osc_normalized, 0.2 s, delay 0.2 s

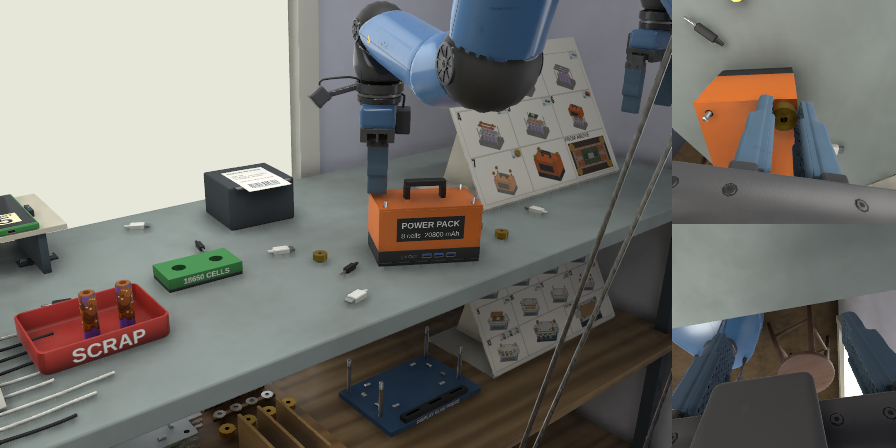R 351 -443 188, 0 0 -100, 0 -100 0, 94. L 479 60 105, 0 0 -100, 74 -68 0, 21. Base. Camera -272 706 417, 75 -56 -36, -60 -80 0

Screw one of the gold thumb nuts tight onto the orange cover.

[0.000, 0.000, 0.000, 0.000, 0.000, 0.000, -1.00, 0.000, 0.000, 0.000, -0.007, -0.004, -0.654, 0.74, 0.000, 0.000, 0.000]
